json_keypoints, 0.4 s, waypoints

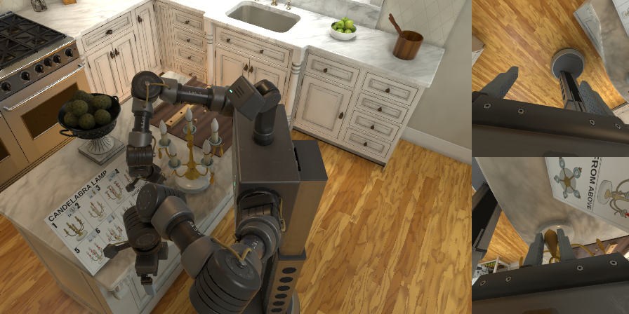R 426 -138 185, -21 -34 -92, 81 -59 3, 25. L 359 362 441, 0 0 -100, 0 -100 0, 110. Base. Camera 196 809 1341, -6 -69 -73, -100 4 4
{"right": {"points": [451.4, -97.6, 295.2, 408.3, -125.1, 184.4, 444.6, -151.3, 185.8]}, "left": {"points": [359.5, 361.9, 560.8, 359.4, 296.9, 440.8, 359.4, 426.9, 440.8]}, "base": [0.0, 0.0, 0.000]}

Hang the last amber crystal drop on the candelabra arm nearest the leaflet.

{"right": {"points": [443.0, -89.3, 281.9, 401.5, -120.6, 172.0, 434.2, -141.3, 172.5]}, "left": {"points": [359.5, 361.0, 561.1, 359.5, 296.0, 441.0, 359.5, 426.0, 441.1]}}
